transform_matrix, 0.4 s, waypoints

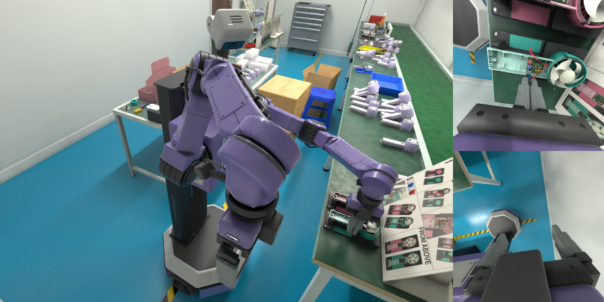R 368 -441 343, 0 0 -100, 0 -100 0, 94. L 599 -18 53, 2 -14 -99, 100 7 1, 6. Base. Camera 433 -645 720, -37 70 -61, 87 50 5
right matrix: 1.000 0.000 0.000 0.368 0.000 -1.000 0.000 -0.441 0.000 0.000 -1.000 0.343; gripper: 0.094
left matrix: -0.071 0.997 0.017 0.599 0.988 0.073 -0.139 -0.018 -0.140 0.007 -0.990 0.053; gripper: 0.006
base: 0.000 0.000 0.000

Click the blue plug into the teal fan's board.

right matrix: 1.000 0.000 0.000 0.368 0.000 -1.000 0.000 -0.441 0.000 0.000 -1.000 0.344
left matrix: -0.072 0.997 0.017 0.598 0.988 0.073 -0.139 -0.018 -0.140 0.007 -0.990 0.058; gripper: 0.000
